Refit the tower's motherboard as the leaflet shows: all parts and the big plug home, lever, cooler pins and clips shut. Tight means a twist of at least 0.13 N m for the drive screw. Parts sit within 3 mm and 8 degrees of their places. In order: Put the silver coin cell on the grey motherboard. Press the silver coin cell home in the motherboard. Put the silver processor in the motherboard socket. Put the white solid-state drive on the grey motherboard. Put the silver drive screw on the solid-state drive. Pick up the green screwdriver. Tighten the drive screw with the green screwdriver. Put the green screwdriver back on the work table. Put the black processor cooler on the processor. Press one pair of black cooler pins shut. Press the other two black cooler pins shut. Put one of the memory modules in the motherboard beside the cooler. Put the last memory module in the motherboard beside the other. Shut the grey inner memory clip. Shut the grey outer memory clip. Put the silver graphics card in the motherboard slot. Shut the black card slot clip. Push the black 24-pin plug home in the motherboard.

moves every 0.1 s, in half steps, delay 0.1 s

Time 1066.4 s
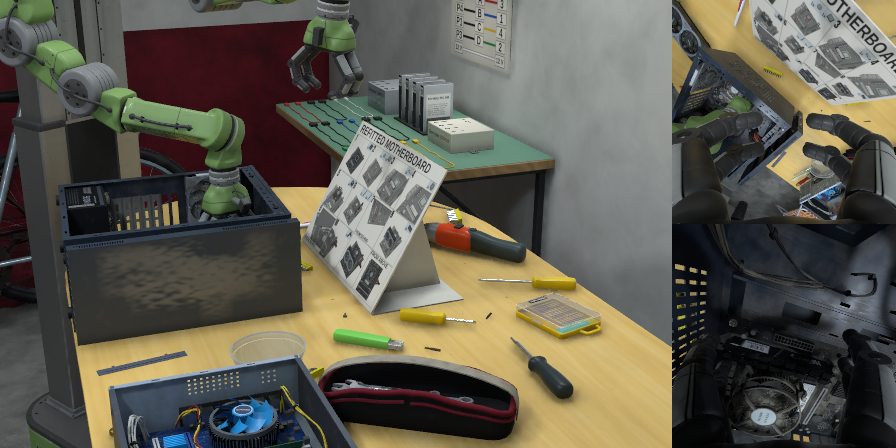C520 R445677702501600500418501443126t519421645i518574647m482574646r482426646e374597732 L495595692488599508582515445042t518529631i518471631m482471630r482529631e459545750

R480506500t499510503
Rt499512504
Rt499512505
Rt499513506
R490508502t499514506
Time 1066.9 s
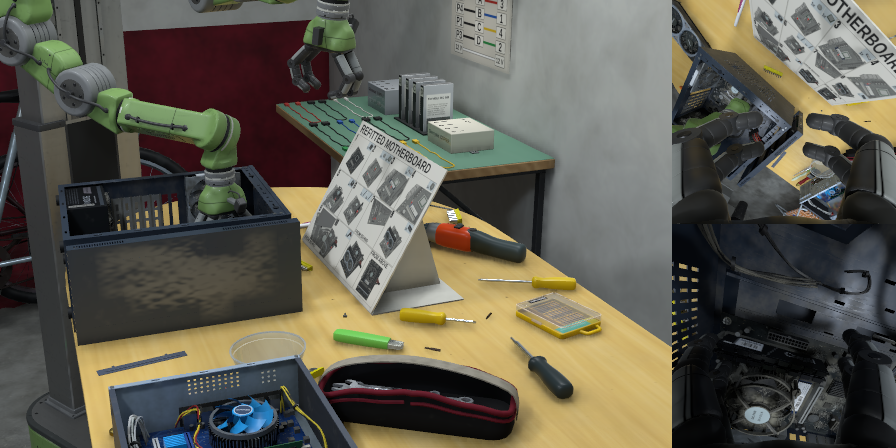C520 R443677701502600500418501443126t519420644i518574647m482574646r482426646e373597732 L495595692488599508582515445042t518529631i518471631m482471630r482529631e459545750

Rt499515506
R490508502t499516506
R494502503t499517506
R499494504t499517506
R503490506t499516505
